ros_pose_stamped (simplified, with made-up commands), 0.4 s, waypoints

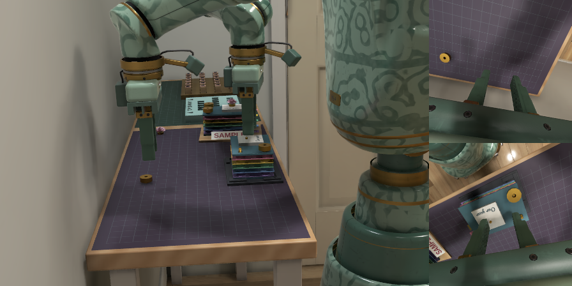R 355 84 98, 1 1 -100, 32 95 1, 40. L 554 212 111, 0 -1 -100, 14 99 -1, 36. Base. Camera 589 1147 406, -15 -94 -30, -99 17 -5
right_pose: {position: {x: 0.3555, y: 0.0843, z: 0.0984}, orientation: {x: 0.165, y: 0.986, z: 0.003, w: 0.003}}
right_gripper: {position: 0.0396}
left_pose: {position: {x: 0.5544, y: 0.2125, z: 0.1110}, orientation: {x: 0.068, y: 0.998, z: -0.003, w: 0.000}}
left_gripper: {position: 0.0357}
base: {forward: 0.0000, left: 0.0000, turn_left: 0.000}

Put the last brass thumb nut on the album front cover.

right_pose: {position: {x: 0.4019, y: -0.0169, z: 0.1004}, orientation: {x: -0.079, y: 0.997, z: 0.001, w: 0.004}}
left_pose: {position: {x: 0.5597, y: 0.1143, z: 0.1037}, orientation: {x: 0.072, y: 0.997, z: -0.004, w: 0.001}}
